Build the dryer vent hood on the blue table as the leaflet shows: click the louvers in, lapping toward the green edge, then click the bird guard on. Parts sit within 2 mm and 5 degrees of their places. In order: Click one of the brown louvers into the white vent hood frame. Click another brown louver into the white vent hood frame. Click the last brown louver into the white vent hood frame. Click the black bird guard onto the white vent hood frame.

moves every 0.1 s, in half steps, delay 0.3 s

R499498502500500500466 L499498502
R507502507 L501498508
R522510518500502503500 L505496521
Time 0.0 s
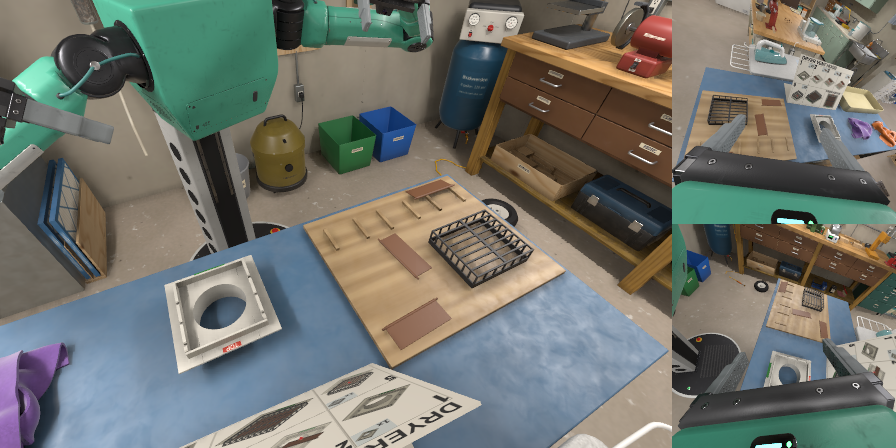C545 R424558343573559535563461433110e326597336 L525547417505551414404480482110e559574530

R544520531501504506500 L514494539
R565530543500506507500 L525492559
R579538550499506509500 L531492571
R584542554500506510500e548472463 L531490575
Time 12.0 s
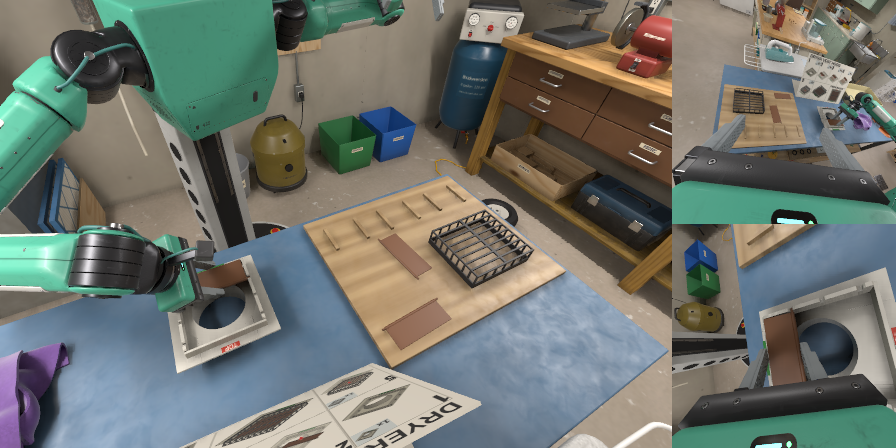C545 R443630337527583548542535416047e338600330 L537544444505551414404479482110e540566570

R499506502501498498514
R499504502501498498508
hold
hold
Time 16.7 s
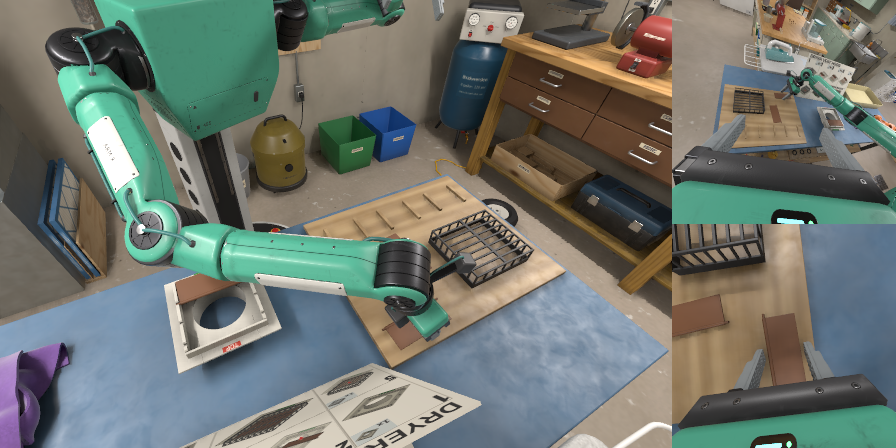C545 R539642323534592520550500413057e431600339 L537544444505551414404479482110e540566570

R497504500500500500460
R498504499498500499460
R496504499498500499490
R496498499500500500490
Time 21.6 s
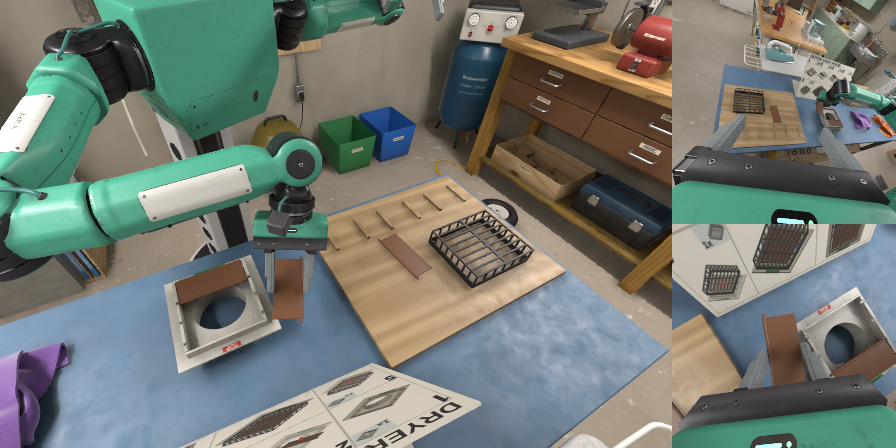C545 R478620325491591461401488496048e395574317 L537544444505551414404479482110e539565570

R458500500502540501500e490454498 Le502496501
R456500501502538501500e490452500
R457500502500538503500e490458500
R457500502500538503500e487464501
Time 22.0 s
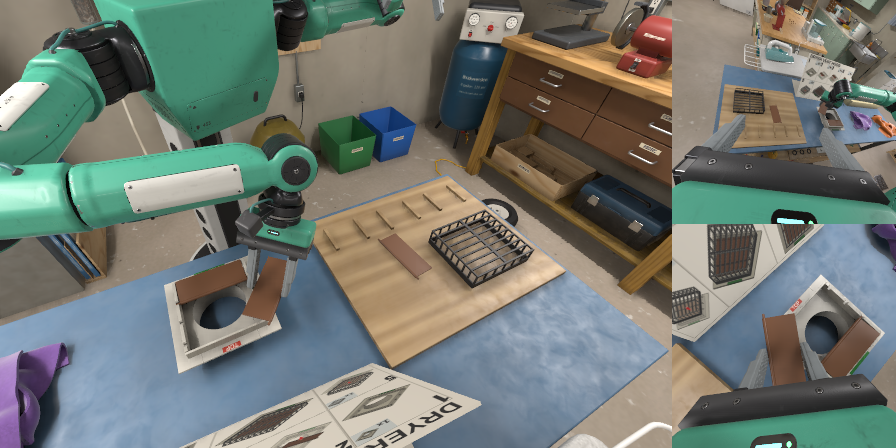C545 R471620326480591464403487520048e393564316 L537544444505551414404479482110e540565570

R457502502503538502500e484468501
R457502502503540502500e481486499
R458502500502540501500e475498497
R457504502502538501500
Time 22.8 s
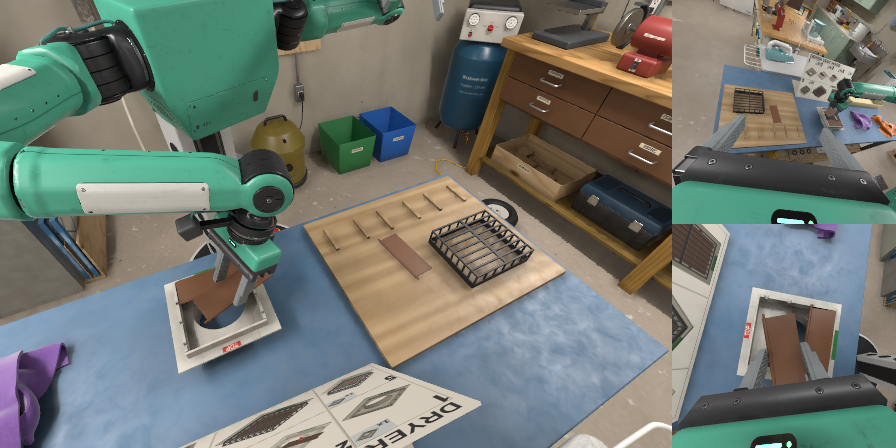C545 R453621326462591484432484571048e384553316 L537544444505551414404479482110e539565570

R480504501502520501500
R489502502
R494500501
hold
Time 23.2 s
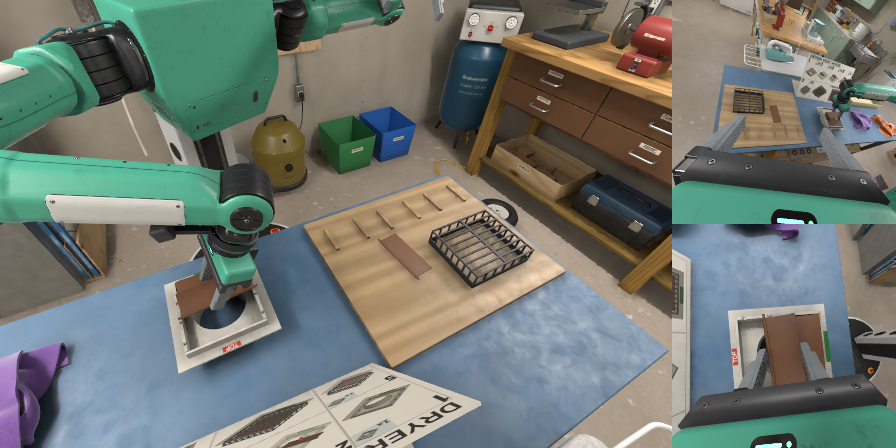C545 R445623326458591495452482586048e379552316 L537544444505551414404479482110e540566570

hold
R500504503501500498500
R501512506
R499520504
R498522503501500498500
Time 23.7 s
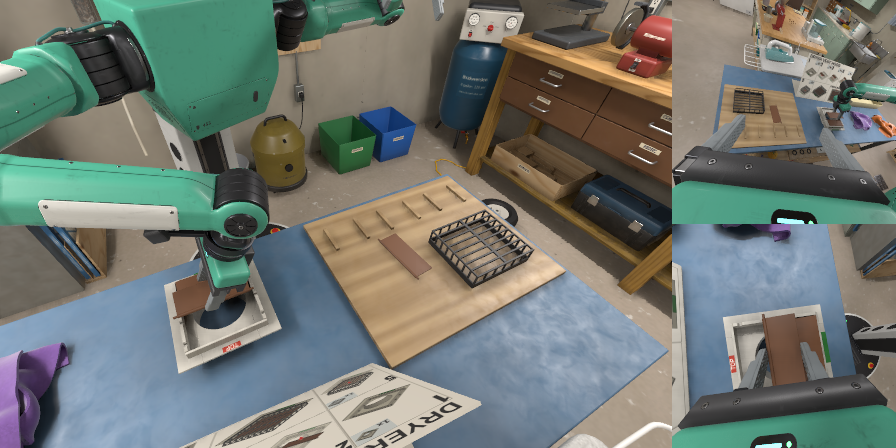C545 R444623326457590497456482588048e378552316 L537544444505551414404479482110e540566570

R499518502
R499512502
R497510500
R497510500
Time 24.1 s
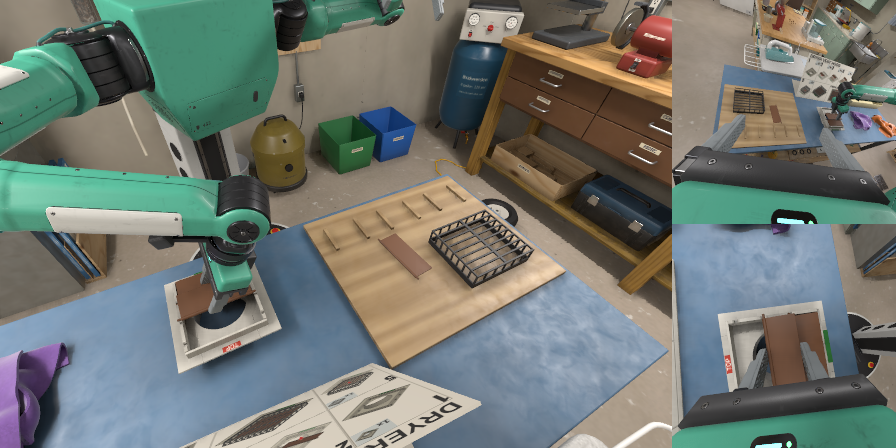C545 R444627327458591498455481588048e378554315 L537544444505551414404479482110e540566570

R497508500
R497508500
hold
R497504500
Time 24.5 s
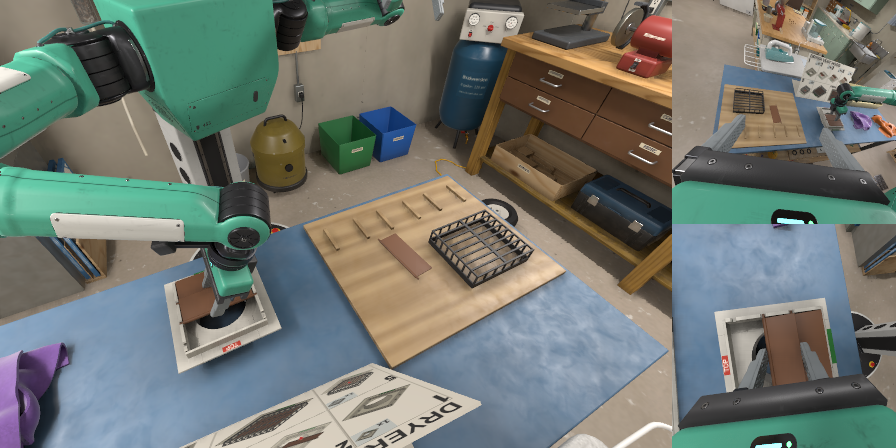C545 R444630327458591498455481588048e378555315 L537544444505551414404479482110e540565570

R497498500
R497490500
hold
hold
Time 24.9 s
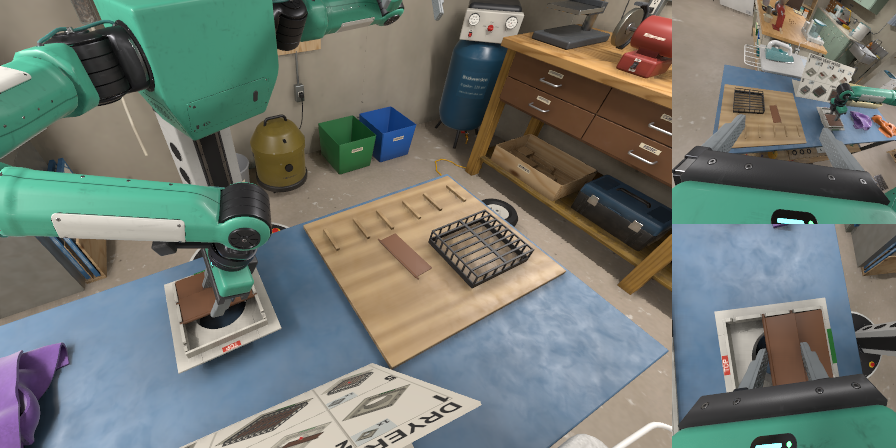C545 R444630327458591498455481588048e378555315 L537544444505551414404479482110e540565570

hold
R499496502
hold
R499500502
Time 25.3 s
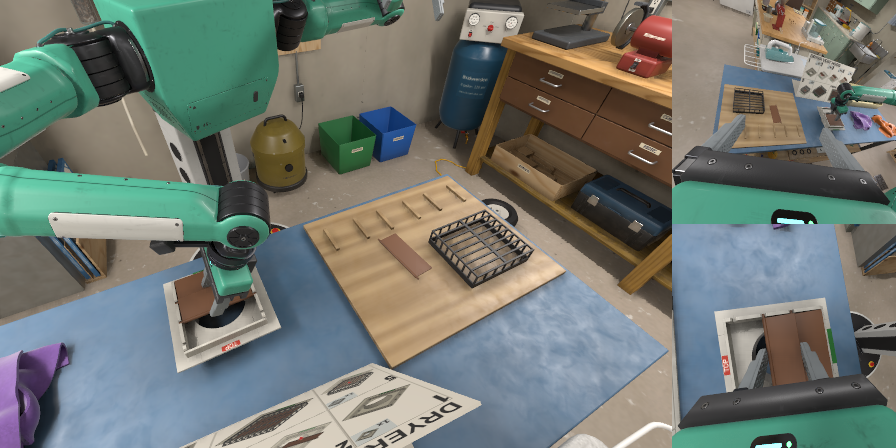C545 R444629327459591498455481588048e378555315 L537544444505551414404479482110e540566570

R497504500500500500514
R497504500500500500507
hold
hold
hold
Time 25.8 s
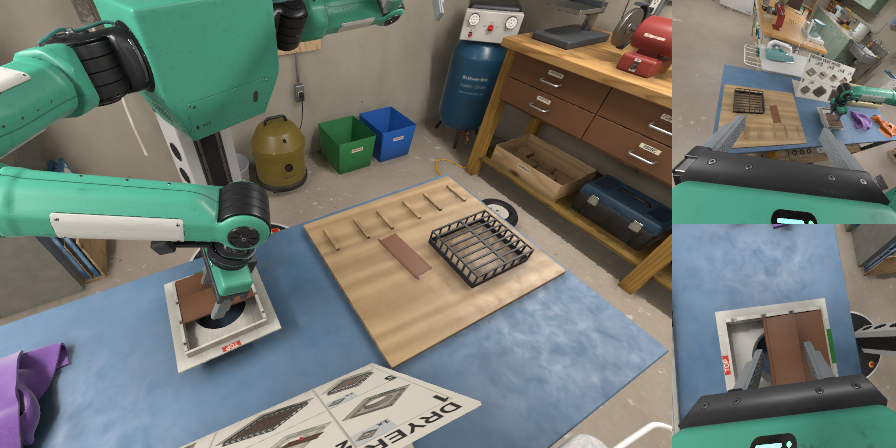C545 R444629327458591498455481588062e378555315 L537544444505551414404479482110e540566570

hold
R501482498
R507466497498498499500
R522454503498486499500
R540454513497472500521
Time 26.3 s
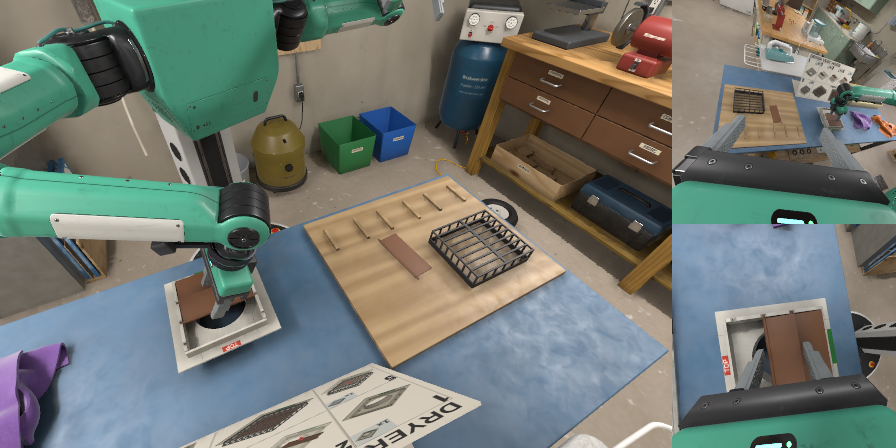C545 R444629327458591498455481588055e378555315 L537544444505551414404479482110e540566570

R558462521496464499500e563470507
R569474526495464497500
R572486530497464498500
R571492535497462498500
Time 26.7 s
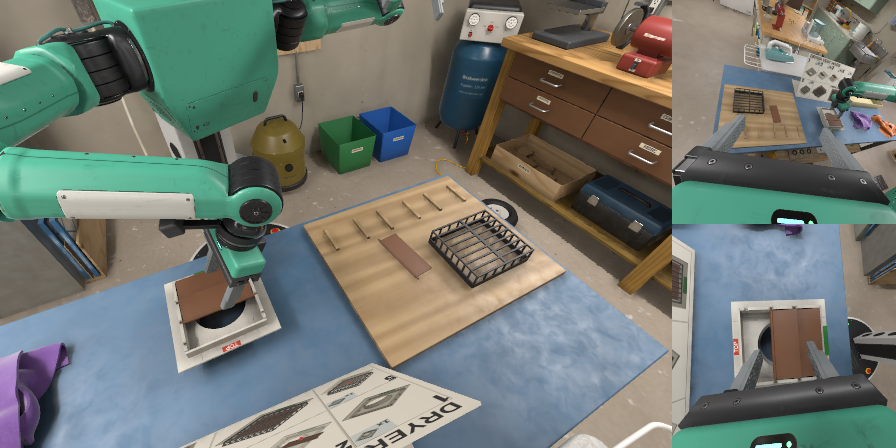C545 R449621328459591493447482583065e382552316 L537544444505551414404480482110e540566570

R571498535495462497500
R571500535495462497500
R571500535497462498500
R569500534498462496500
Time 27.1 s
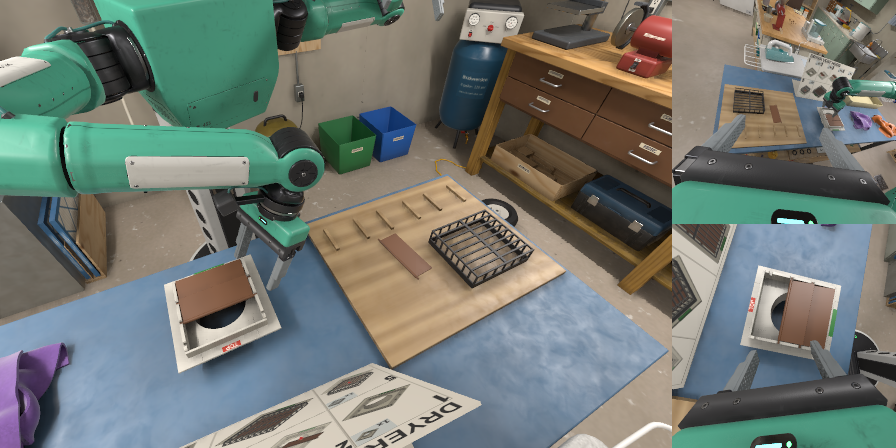C545 R466618335465591478424486564076e397548318 L537544444505551414404479482110e540565570

R569500534498462496500
R569500534496464495500
R571500535496464495500e561496528
R571502535498462496500e554492528
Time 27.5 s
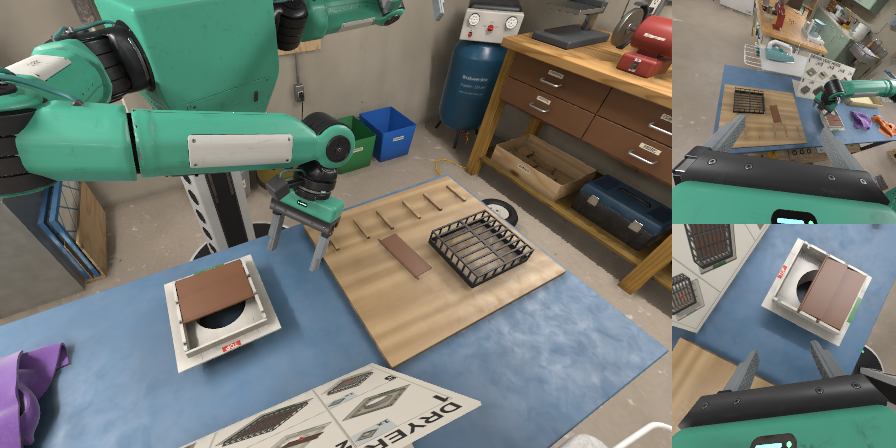C545 R480618341473591469411488544076e411547322 L537544444505551414404479482110e540565570

R572502533498462496500
R570502532499462494500
R569502534499462494500
R569504534499462494500
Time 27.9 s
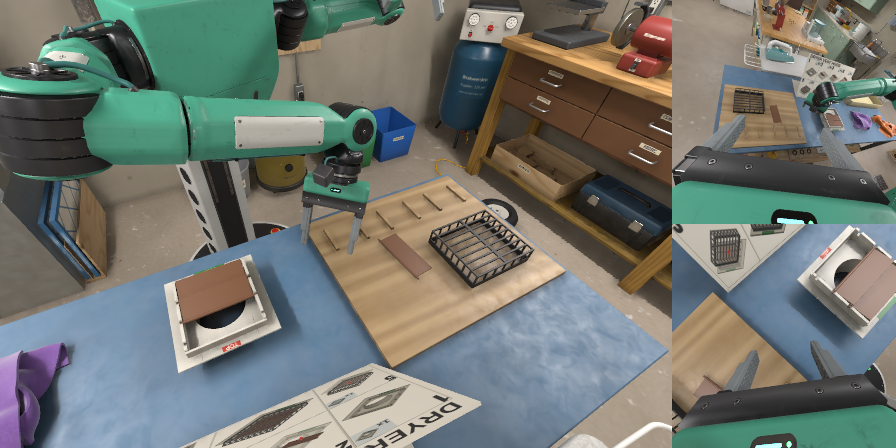C545 R495618348484591461402491519076e423546328 L537544444505551414404479482110e539565570

R571508535499462494500
R569512534499462494500
R568516532499462494500
R566522531500464493500
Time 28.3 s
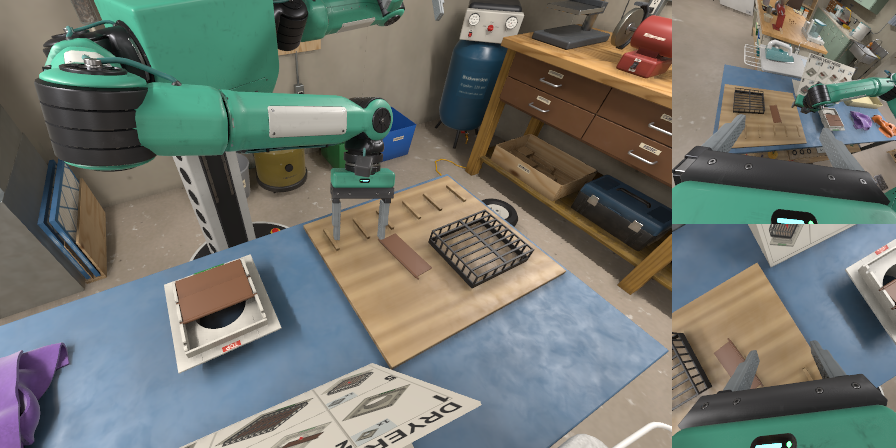C545 R512620356500591458401495488076e433547333 L537544444505551414404479482110e540566570

R562530531502464494500
R555536526501464496500
R539532517501472496500
R524524512501482496500
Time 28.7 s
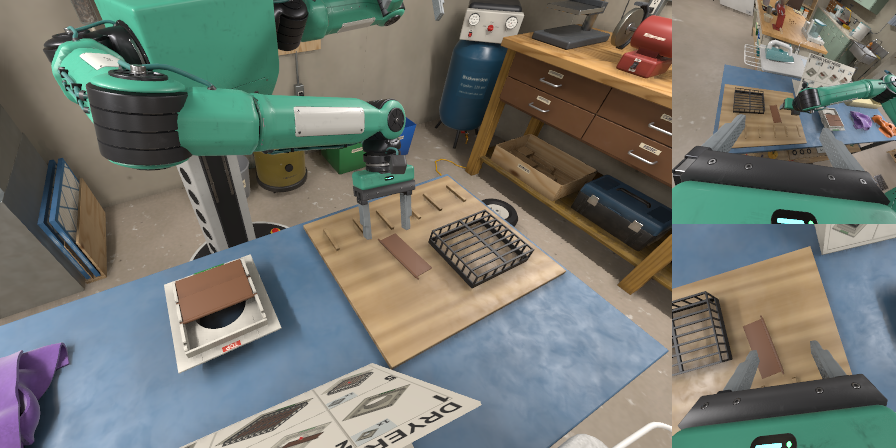C545 R525623362513590459406497465076e441550339 L537544444505551414404479482110e540566570

R508510506500490497500
R500504503
hold
hold
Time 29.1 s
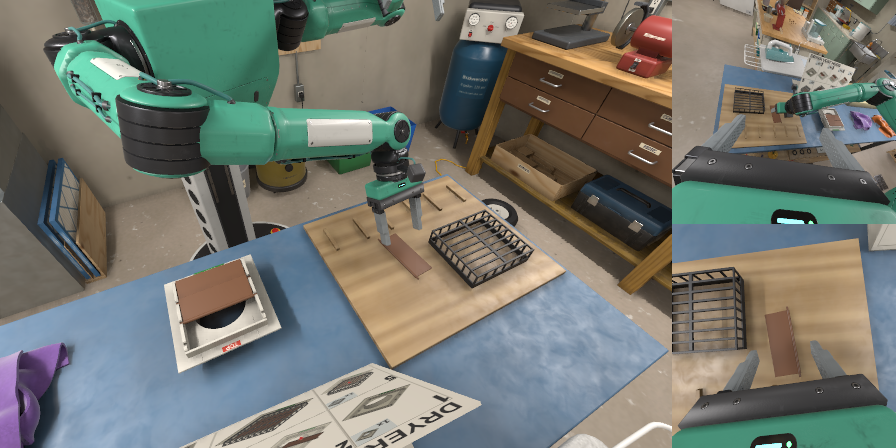C545 R535630367523590463416500446076e444555341 L537544444505551414404479482110e540566570

R503508492501500498481
R509520484
R512534479e510522507
R513540482e513524509
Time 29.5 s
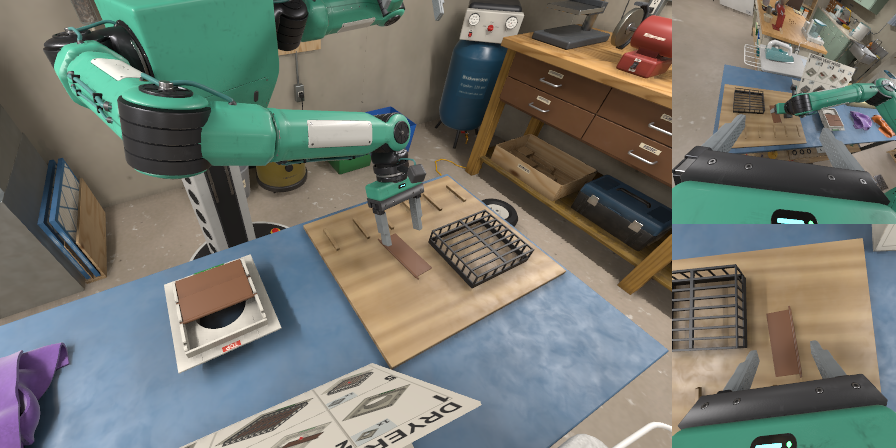C545 R535630367524590463416500445076e445556342 L537544444505551414404479482110e540566570

R508538489e510524510 Le499500502
R501528496
R498518499
R498506499
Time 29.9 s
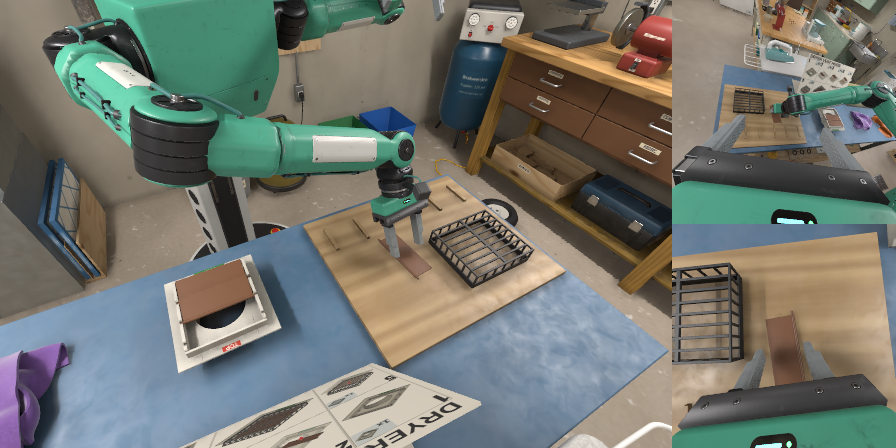C545 R538637363524590463416500445057e446560342 L537544444505551414404479482110e539565570

R497504500
R497502500502500501460
R497502500502502501460
R497502500501502498460
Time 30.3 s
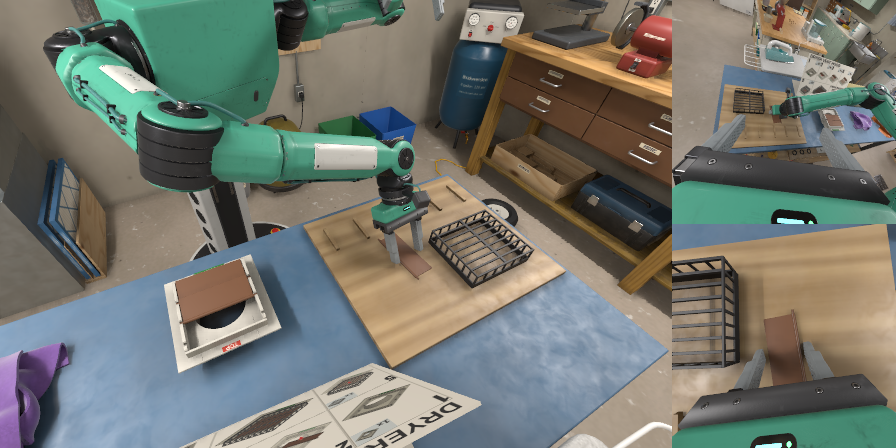C545 R539641363524590463416500445057e446562343 L537544444505551414404479482110e540565570

R497502500501500498490
R497500500500500500490
R497492500500500500490
R497478500
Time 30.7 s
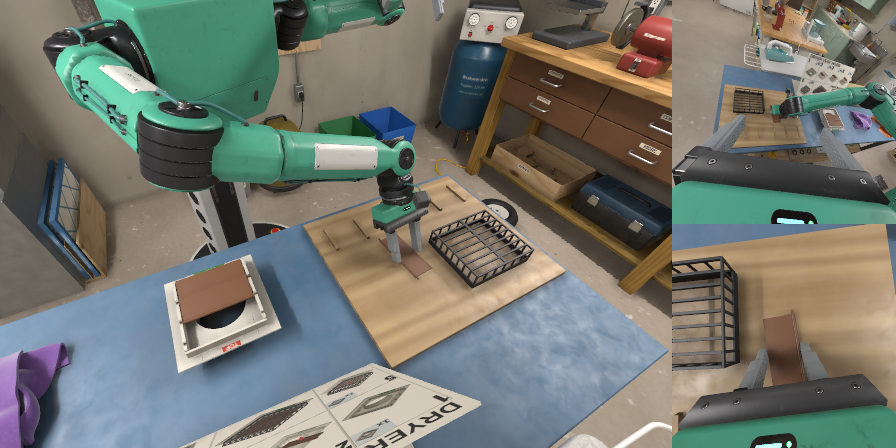C545 R539641363524590463416500446048e447562343 L537544444505551414404479482110e540565570

R494456498
R491442496
R491446496
R491464496
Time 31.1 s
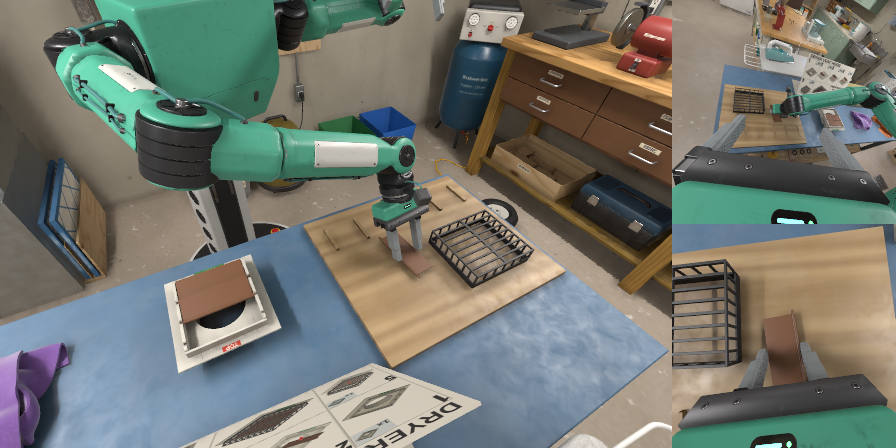C545 R539639363524590463416500446048e446561343 L537544444505551414404479482110e540565570

R493482500
hold
hold
R498498499
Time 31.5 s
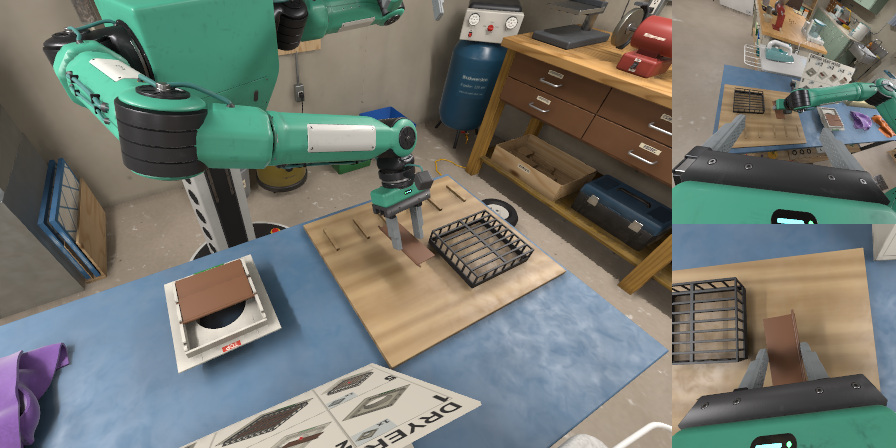C545 R537630362524590464416501446048e444556341 L537544444505551414404479482110e540565570

R496496499
R488488496500494500500
R478478490501486498500
R459468479501478498500
R442464472501470498500
R428466467501464498500e408472443
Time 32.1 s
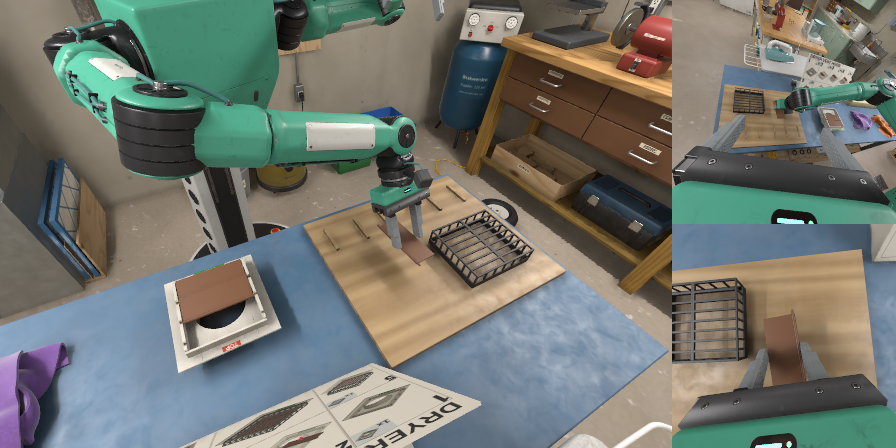C545 R537629362524590464417500445048e443555340 L537544444505551414404479482110e540565570

R421476462501462498500
R420482461501464498500
R420488461503464500500
R419492463503462500500
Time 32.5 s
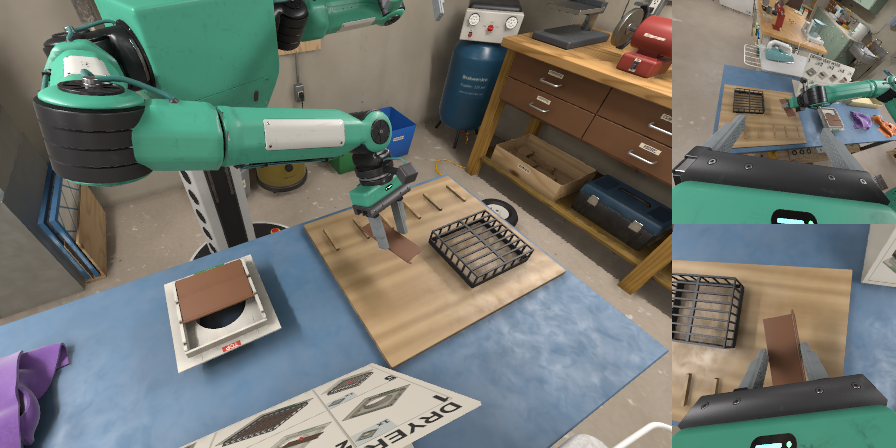C545 R528623357531590469427502431048e428550330 L537544444505551414404479482110e540565570

R419496463503462500500
R418498460501462498500e391508475
R420498461502464497500e391506482
R420498461504464498500
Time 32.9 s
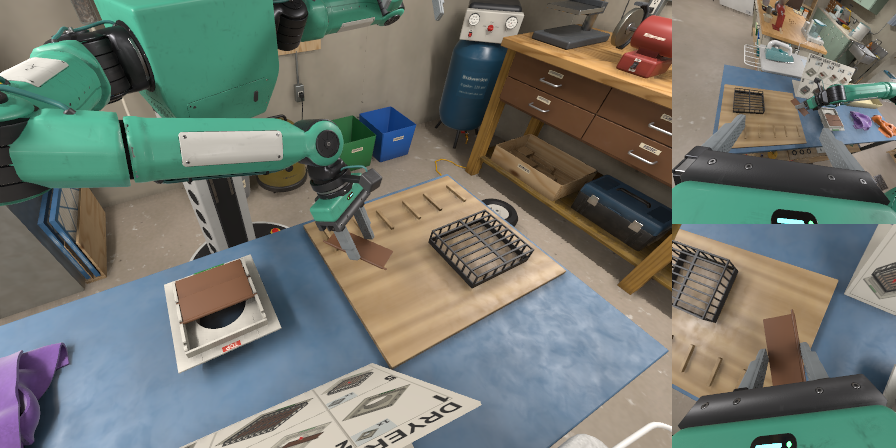C545 R510620348540589481452503413048e405549320 L537544444505551414404479482110e540565570

R419500463503462500500
R418500460503462500500
R420500461503462500500
R420502461503462500500
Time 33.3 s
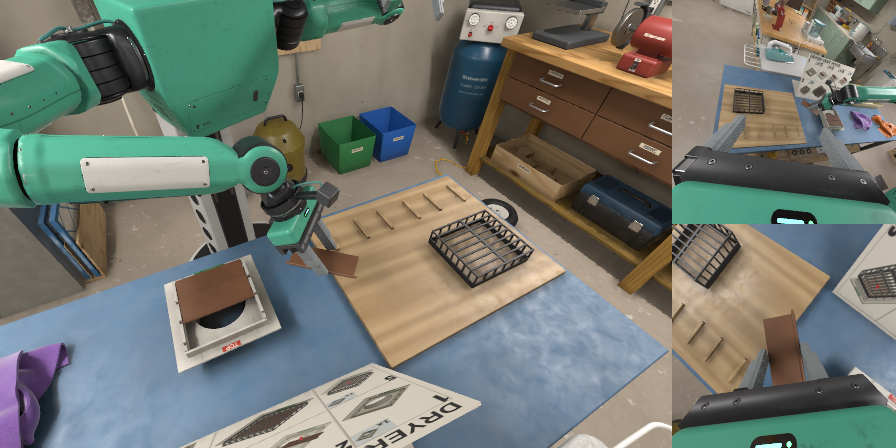C545 R495619341545589492473505404048e382551316 L537544444505551414404479482110e539565570

R420502461503462500500
R421504462503462500500
R421506462500462500500e433512516
R423510464500464500500e447508517
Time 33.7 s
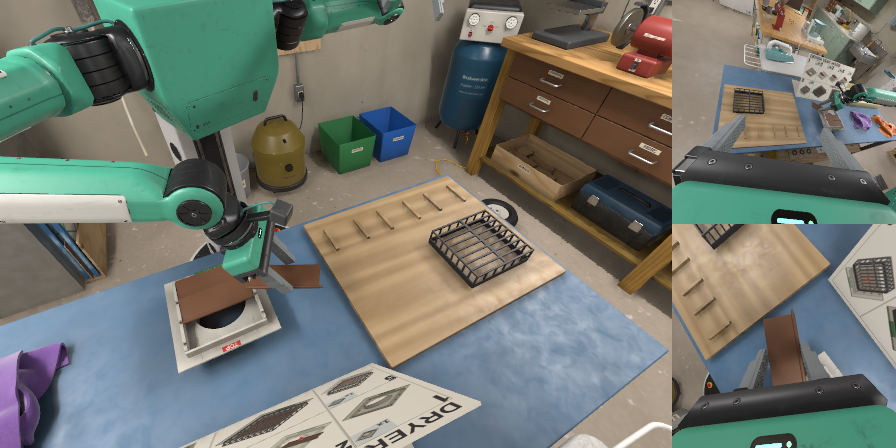C545 R477620332546589508504507400048e360555317 L537544444505551414404479482110e539565570

R429512465502466501500 Le504504498
R445514474502472501500
R463510484502480501500
R480508493
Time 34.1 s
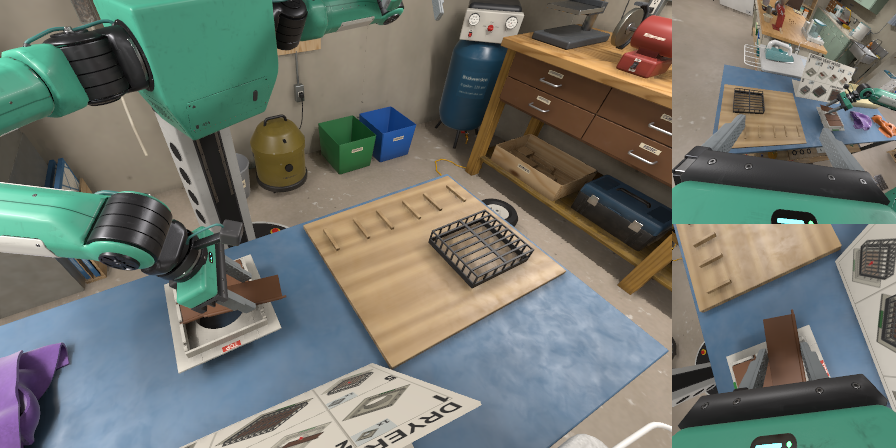C545 R460621323542588521530508405048e346558320 L537544444505551414404479482110e540566570

hold
hold
hold
hold
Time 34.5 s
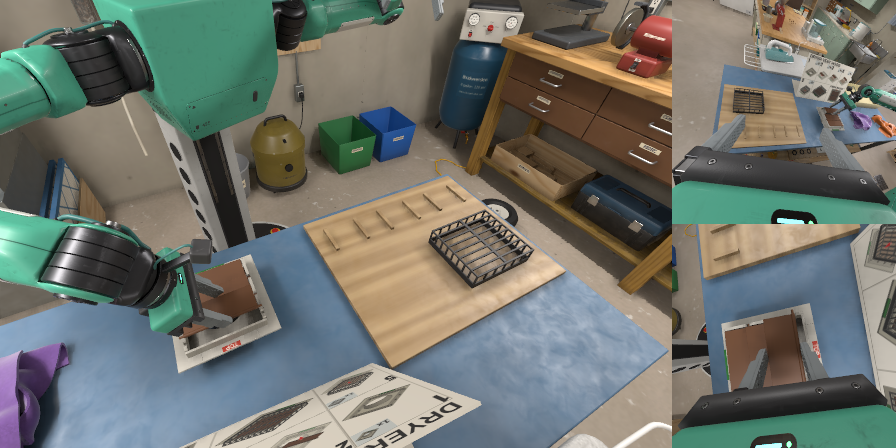C545 R452624319538588528544509411048e341560322 L537544444505551414404479482110e539565570

hold
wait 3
R500502503500498500500
R502508501
R500516500500498503500
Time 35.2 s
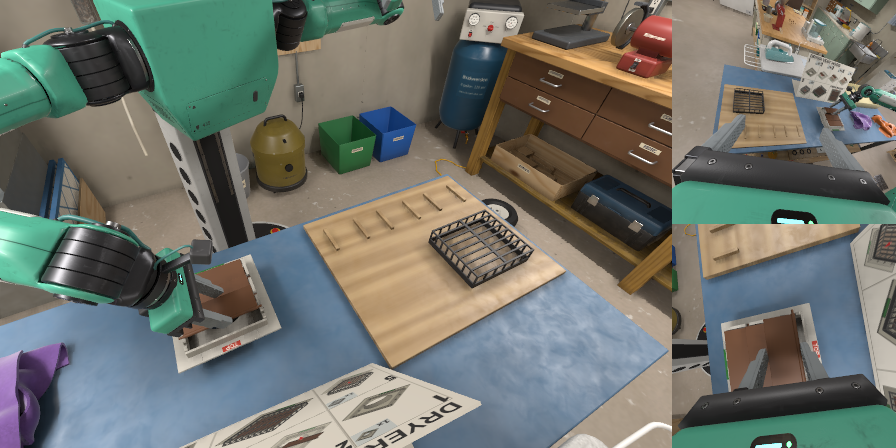C545 R452624319538588528544509411048e341560322 L537544444505551414404479482110e539565570

R499518502502498504500
R499514502
R499508502
R497504500499500502500
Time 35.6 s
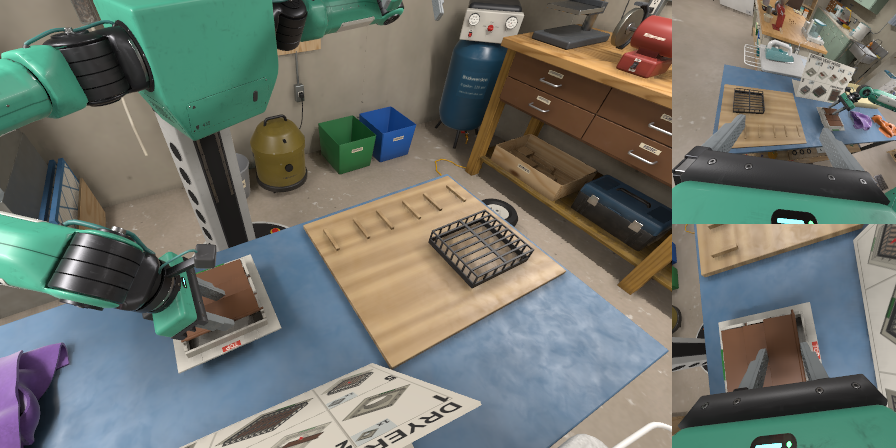C545 R452626319537588529545510411048e342560321 L537544444505551414404479482110e539565570

R497500500499500502514
R499498502500500500506
hold
hold
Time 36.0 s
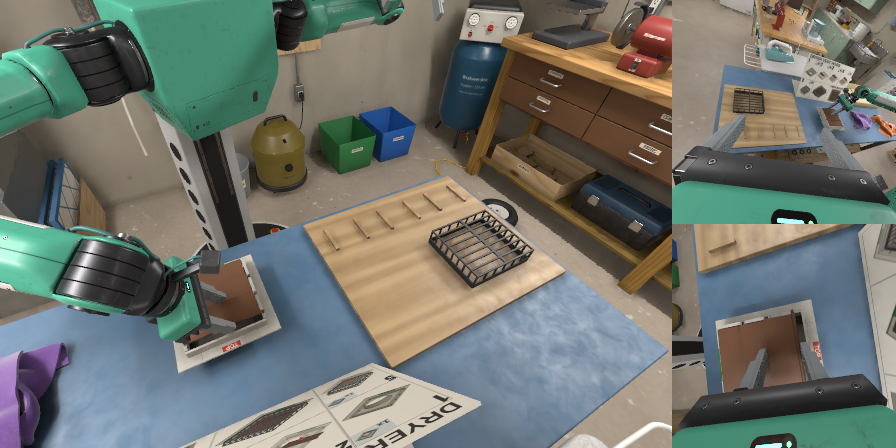C545 R452628319535589529545511411048e343561321 L537544444505551414404479482110e539565570

R497496500
R497490500
R497482505
R490484522
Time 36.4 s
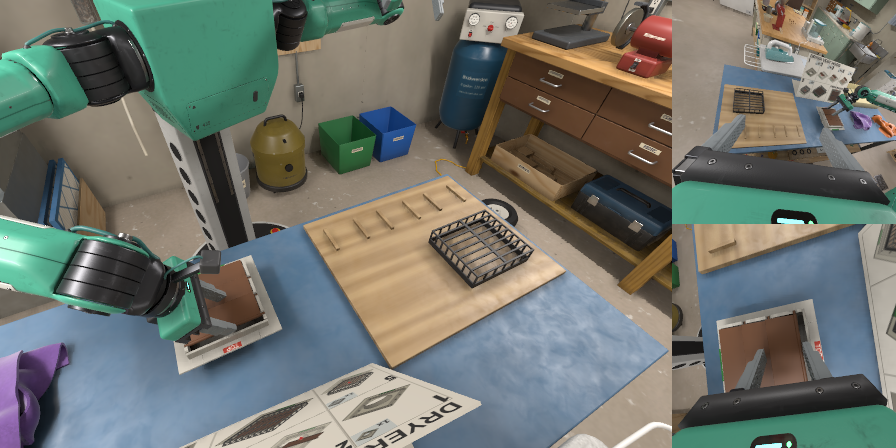C545 R453628319536589529545511412054e344561321 L537544444505551414404479482110e539565570

R481490538
R483494532
hold
hold
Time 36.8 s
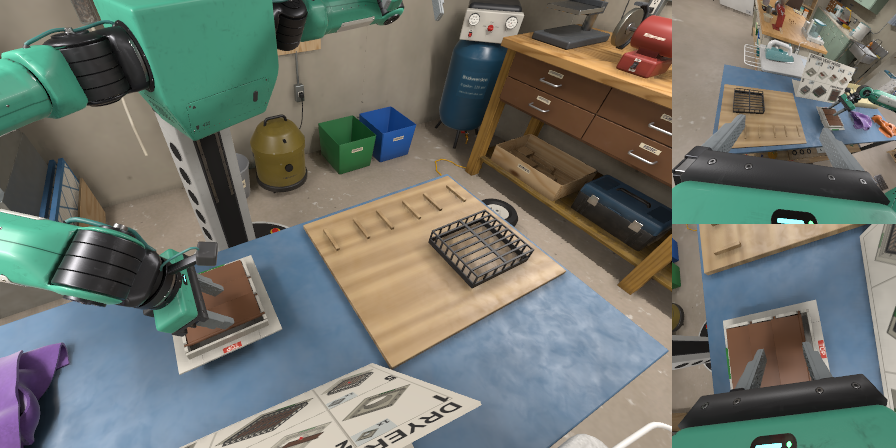C545 R451626322535589529545511411054e342560321 L537544444505551414404479482110e539565570

hold
hold
R500506500
R501514498
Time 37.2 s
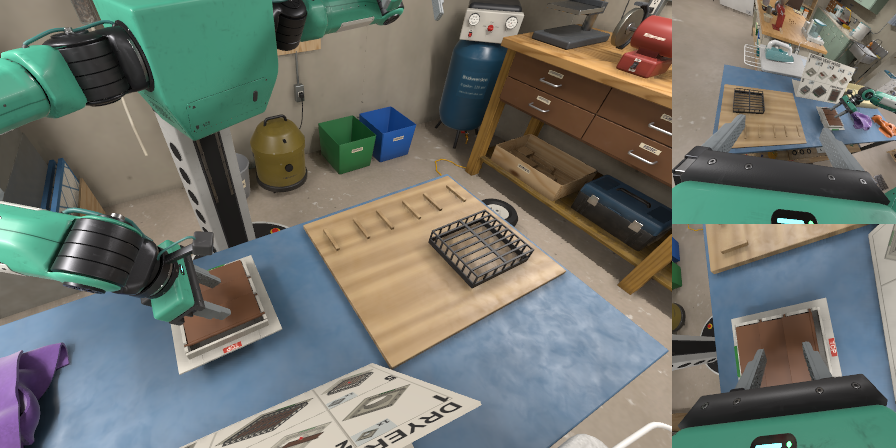C545 R450625324536589529545511411054e339560322 L537544444505551414404479482110e539565570

R501518498502500501500
R498514499
R497510500
hold
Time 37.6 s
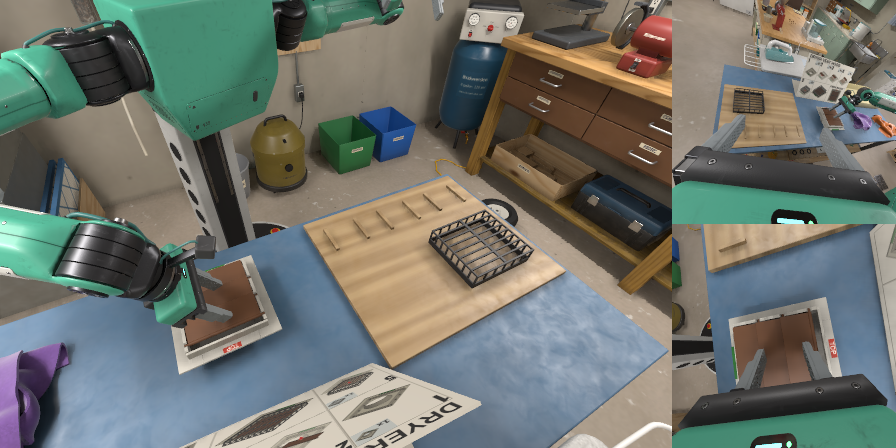C545 R450628324535589529545511412054e340561322 L537544444505551414404479482110e539565570

hold
hold
R499490502
R505470503
R535452512500500500500
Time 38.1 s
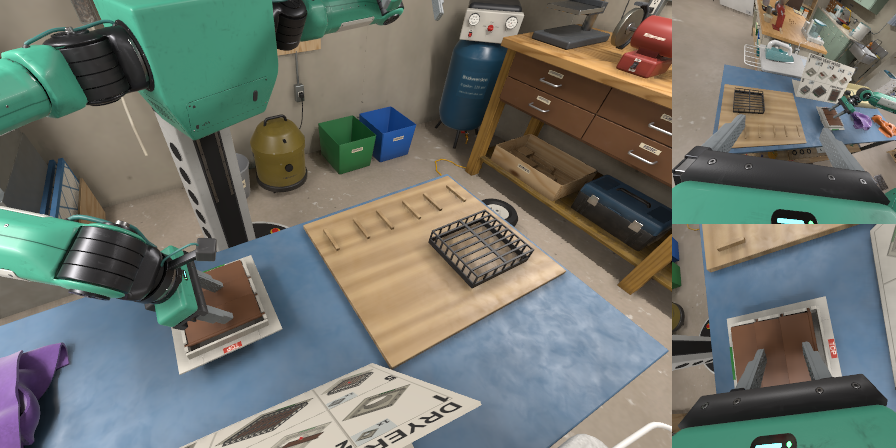C545 R450628324536589529545511412053e340561322 L537544444505551414404479482110e539565570

R564446523498500499488
R590458531497500498500
R601476534e595478476
R603490538498500499500 Le501502498
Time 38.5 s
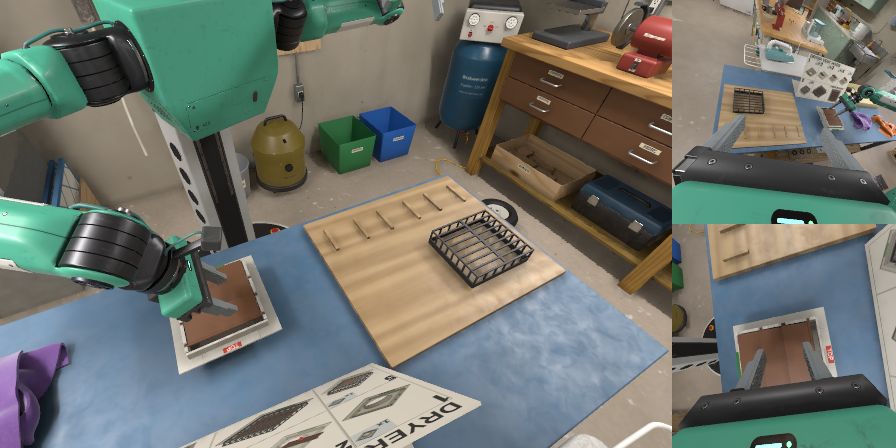C545 R455622325535589530545511412052e342560321 L537544444505551414404480482110e540565570

R604496536497500498500
R603500538497500498500
R606500537497500498500
R604500536497500498500e608494502
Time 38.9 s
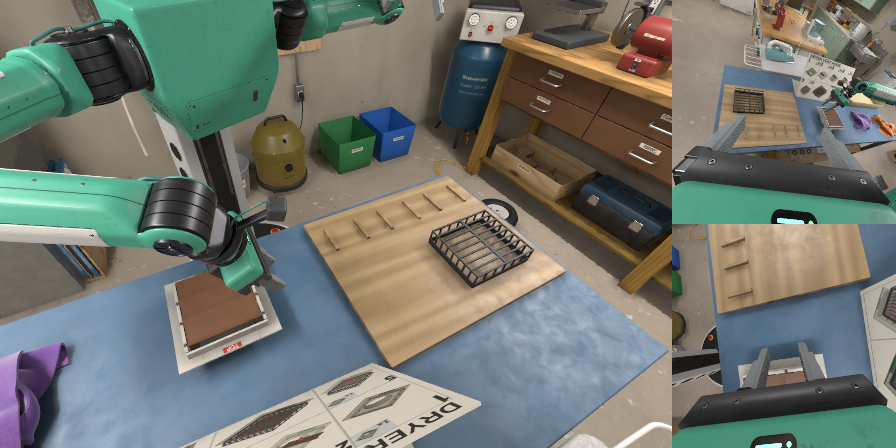C545 R476617332536589528545510411042e361556316 L537544444505551414404479482110e539565570

R606500537497500498500e611494509
R604500536497500498500e611492516
R604500536497500498500
R604498533498502496500
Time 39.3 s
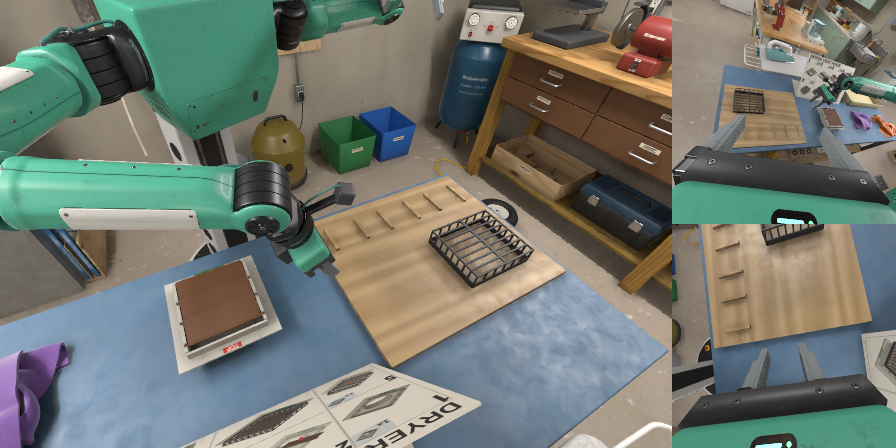C545 R496618339537589527546508411042e384555316 L537544444505551414404479482110e539565570

R603500535498502496500
R603500535497500498500
R604500536495500497500
R605500534
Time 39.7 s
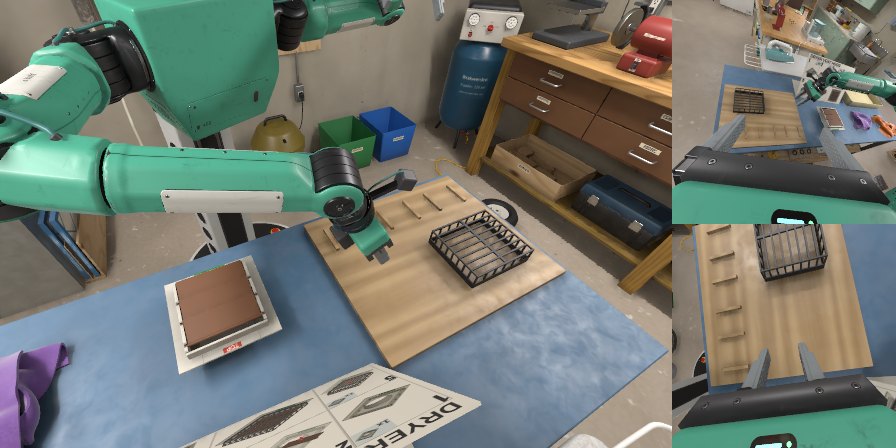C545 R521618347538589525545506411042e406554320 L537544444505551414404479482110e540565570

R604500533
R604502533497500498500
R604504533495500497500
R601508534
